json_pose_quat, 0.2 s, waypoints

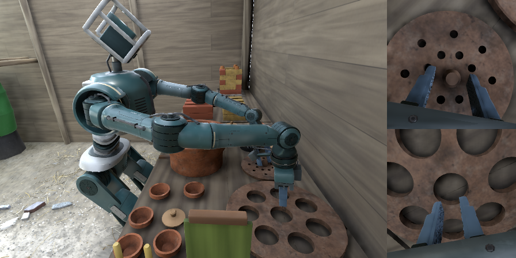R 632 -340 86, 9 -3 -100, 26 97 0, 24. L 648 -43 33, 22 -38 -90, -87 -49 0, 46. Base. Camera 429 -852 527, -10 92 -38, 99 9 -5
{"right": {"position": [0.632, -0.340, 0.086], "rotation": [0.047, 0.131, 0.990, -0.007], "gripper": 0.024}, "left": {"position": [0.648, -0.043, 0.033], "rotation": [0.112, 0.842, -0.490, 0.194], "gripper": 0.046}, "base": [0.000, 0.000, 0.000]}

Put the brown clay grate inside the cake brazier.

{"left": {"position": [0.650, -0.044, 0.029], "gripper": 0.006}}
